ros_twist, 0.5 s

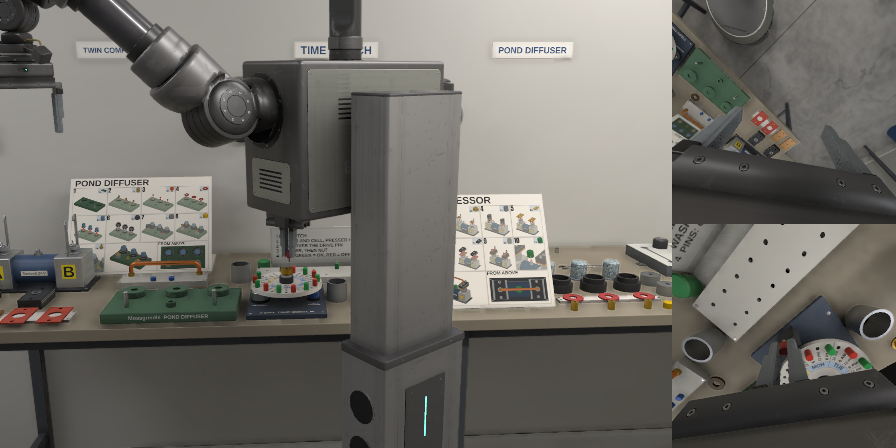R 483 -173 106, 0 0 -100, -91 -42 0, 11. L 417 476 481, 0 0 -100, 0 100 0, 110. Base. Camera -899 822 587, 74 -63 -23, -64 -77 0

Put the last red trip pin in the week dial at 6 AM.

right_twist: {linear: {x: -0.031, y: 0.141, z: -0.015}, angular: {x: 0.01, y: 0.00, z: 0.13}}
right_gripper: {position: 0.000}
left_twist: {linear: {x: 0.000, y: 0.000, z: 0.000}, angular: {x: 0.00, y: 0.00, z: 0.00}}
left_gripper: {position: 0.110}
cmd_vel: {linear: {x: 0.000, y: 0.000}, angular: {z: 0.000}}
